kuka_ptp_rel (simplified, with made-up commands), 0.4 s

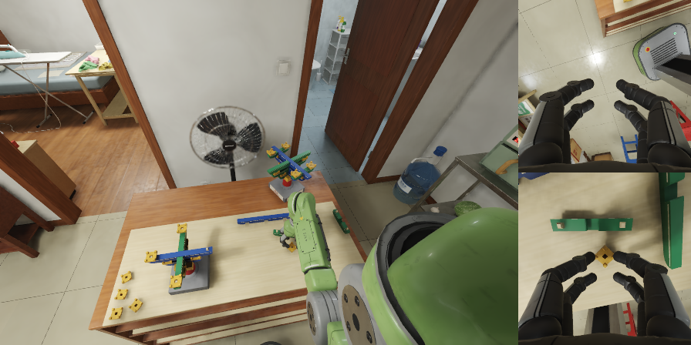R joints 22 -29 66 56 142 114 -119, 411 -330 889, -1 0 -100, -51 -86 0, 25, tips 18 -21 147, 18 20 146, -18 21 147, -18 -21 146. L joints 51 -23 80 57 63 -152 69, 328 499 1045, 0 0 -100, -55 -84 0, 31, tips 18 24 146, 18 -23 146, -18 -24 147, -18 24 146. Torso joints 834. Base. Head -25 45. Camera 106 -34 1684, 64 -30 -70, -42 -91 0

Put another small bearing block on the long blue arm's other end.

R: PTP_REL {A1 0.32, A2 0.73, A3 -1.97, A4 -0.22, A5 1.49, A6 -2.43, A7 0.70}
L: GRIP(31.8)
